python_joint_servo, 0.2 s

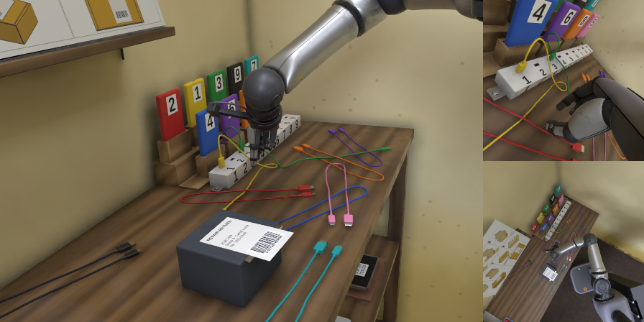R joints 86 101 65 109 46 86 -33, 280 -534 81, 14 -14 -98, -56 -83 3, 10, tips 13 23 104, 13 56 105, 5 36 62, -8 34 55. Torso joints 825. Base. Camera 561 257 419, -28 -88 -38, -94 33 -8
arm.servo_j([1.509, 1.766, 1.128, 1.905, 0.807, 1.509, -0.573])
arm.gripper.move(0.010)
arm.move_thumb(0.013, 0.023, 0.104)
arm.move_index(0.013, 0.056, 0.105)
arm.move_middle(0.005, 0.036, 0.062)
arm.move_ring(-0.008, 0.034, 0.055)
torso.move(0.825)
base.move(0.000, 0.000, 0.000)

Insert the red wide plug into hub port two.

arm.servo_j([1.515, 1.753, 1.149, 1.875, 0.927, 1.576, -0.767])
arm.move_thumb(0.014, 0.023, 0.104)
arm.move_index(0.013, 0.055, 0.105)
arm.move_middle(0.005, 0.036, 0.063)
